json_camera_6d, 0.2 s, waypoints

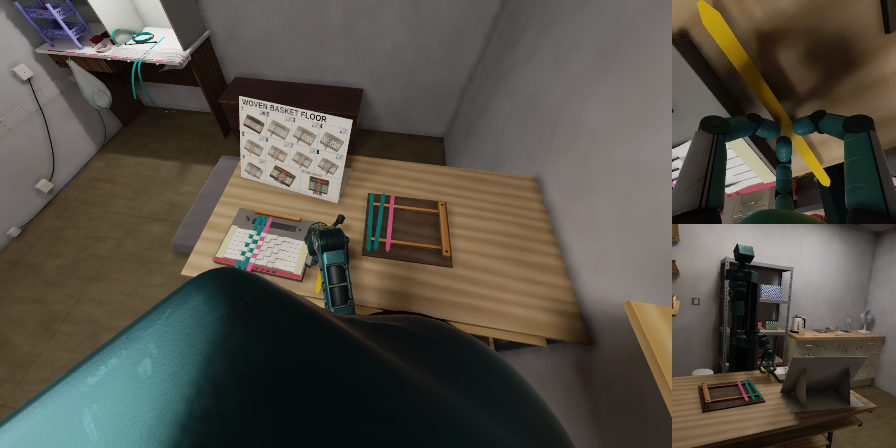R -46 106 805, -3 52 85, 36 80 -48, 13, tips 0 -13 135, 17 10 137, -11 6 135. Base. Head 44 58. Camera 766, 0 -53 -85
{"arm": {"position": [-0.046, 0.106, 0.805], "rotation": [0.932, -0.292, 0.212, 0.360, 0.803, -0.476], "gripper": 0.013, "thumb": [0.000, -0.013, 0.135], "index": [0.017, 0.010, 0.137], "middle": [-0.011, 0.006, 0.135]}, "base": [0.000, 0.000, 0.000], "head": [0.776, 1.016]}

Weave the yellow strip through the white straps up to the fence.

{"arm": {"position": [-0.046, 0.100, 0.797], "rotation": [0.932, -0.293, 0.213, 0.360, 0.802, -0.477], "gripper": 0.000, "thumb": [0.000, -0.013, 0.135], "index": [0.011, 0.007, 0.134], "middle": [-0.009, 0.005, 0.133]}, "base": [0.000, 0.000, 0.000], "head": [0.775, 1.015]}
